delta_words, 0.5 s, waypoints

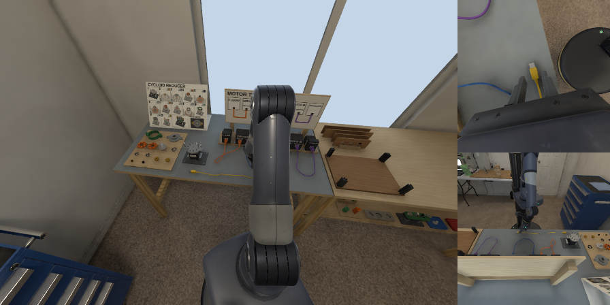R 200 724 493, 43 90 -4, -12 1 -99, 33. Base. Camera 762, 0 74 67, 100 0 0

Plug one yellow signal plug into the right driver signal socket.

R right 10 down 21 near 2 tipaway 0 B500500500
